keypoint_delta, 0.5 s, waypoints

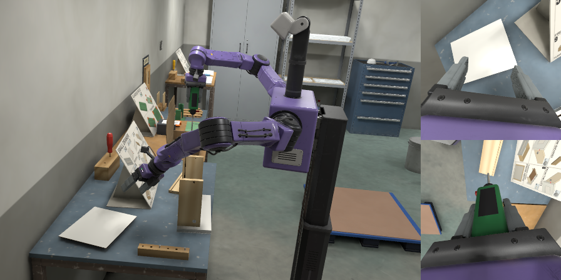R -49 467 1896, -5 100 8, -98 -3 -21, 46. L -243 709 1403, -64 76 15, 62 39 68, 82. Base. Camera 878, 2 33 94, 100 -7 0

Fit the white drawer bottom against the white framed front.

R497464486487493532508497533 L500560470460484488465424542 B500500500
